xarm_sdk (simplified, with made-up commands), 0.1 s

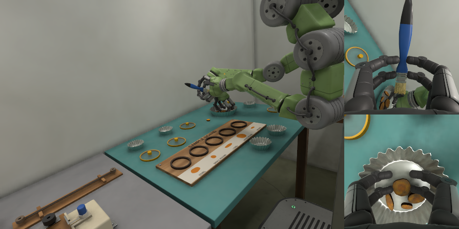R 541 -111 7, -4 -25 -97, -99 17 0, 31, tips 18 -25 130, 18 23 130, -18 26 130, -18 -26 130. L 513 138 206, 98 -2 -18, 15 -43 89, 10, tips 18 15 130, 18 -11 130, -18 -18 130, -18 19 130. Base. Camera -169 890 413, 75 -59 -30, -65 -74 -15
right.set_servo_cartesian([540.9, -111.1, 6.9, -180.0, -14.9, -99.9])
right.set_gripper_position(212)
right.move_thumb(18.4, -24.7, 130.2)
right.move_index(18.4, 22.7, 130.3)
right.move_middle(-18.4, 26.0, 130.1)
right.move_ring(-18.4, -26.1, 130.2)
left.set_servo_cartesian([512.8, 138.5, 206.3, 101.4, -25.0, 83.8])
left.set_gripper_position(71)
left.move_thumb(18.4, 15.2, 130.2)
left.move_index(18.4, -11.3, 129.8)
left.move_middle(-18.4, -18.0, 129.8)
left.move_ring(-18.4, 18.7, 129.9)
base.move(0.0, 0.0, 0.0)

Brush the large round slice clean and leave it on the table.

right.set_servo_cartesian([541.0, -111.0, 7.1, -180.0, -14.9, -99.9])
right.set_gripper_position(131)
right.move_thumb(18.4, -19.7, 128.2)
right.move_index(18.4, 13.7, 126.3)
right.move_middle(-18.4, 15.0, 126.1)
right.move_ring(-18.4, -15.1, 126.2)
left.set_servo_cartesian([512.6, 138.5, 206.4, 101.4, -25.0, 83.8])
left.set_gripper_position(0)
left.move_thumb(18.4, 11.1, 128.7)
left.move_index(18.4, -0.4, 122.8)
left.move_middle(-18.4, -8.6, 125.5)
left.move_ring(-18.4, 8.7, 125.6)
base.move(0.0, 0.2, 0.0)
